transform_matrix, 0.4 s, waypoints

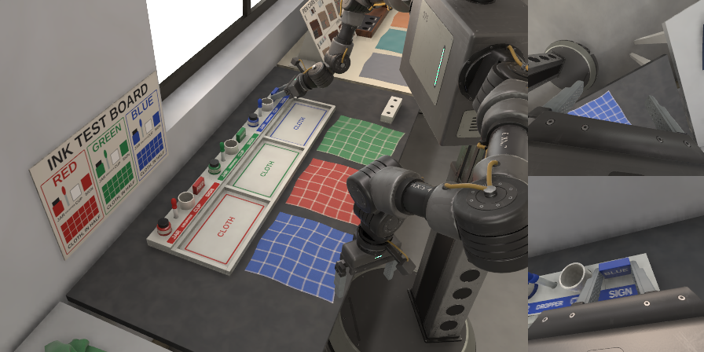R 427 -645 53, 73 -38 -57, -47 -88 0, 49. L 328 401 222, 0 0 -100, 94 33 0, 110. Base. Camera 579 1045 1075, -5 -76 -65, -100 6 0
right matrix: 0.507 -0.466 0.725 0.427 -0.268 -0.885 -0.381 -0.645 0.819 -0.002 -0.573 0.053; gripper: 0.049
left matrix: -0.333 0.943 0.001 0.328 0.943 0.333 -0.003 0.401 -0.003 0.000 -1.000 0.222; gripper: 0.110
base: 0.000 0.000 0.000

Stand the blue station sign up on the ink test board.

right matrix: 0.509 -0.465 0.724 0.428 -0.269 -0.885 -0.380 -0.646 0.818 -0.001 -0.575 0.050; gripper: 0.040
left matrix: -0.333 0.943 0.002 0.328 0.943 0.333 -0.003 0.401 -0.003 0.001 -1.000 0.222
